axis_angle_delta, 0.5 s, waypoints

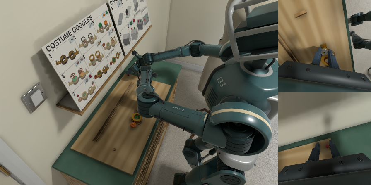R 671 -314 62, 71 -4 -70, -5 -100 0, 31. L 461 -101 73, -1 0 -100, -85 53 0, 22. Base. Camera 196 625 911, 27 -65 -71, -92 -39 0

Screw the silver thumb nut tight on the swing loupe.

right position: 0.0 0.0 0.0; rotation: 0.00 0.90 -0.44 0.1
left position: 0.0 0.0 0.0; rotation: -0.01 0.00 -1.00 63.3; gripper: 1.9
base: 0.0 0.0 0.0
